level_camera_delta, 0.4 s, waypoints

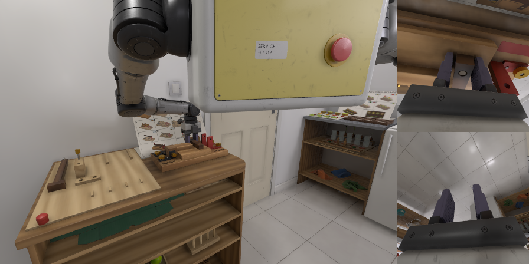R 448 89 824, 0 100 1, -10 -1 99, 35. L -43 296 915, -1 100 0, 87 1 50, 34. Base. Camera 367, -1 26 97, 100 2 0

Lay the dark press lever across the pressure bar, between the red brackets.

L493465491500500500499 B500500500
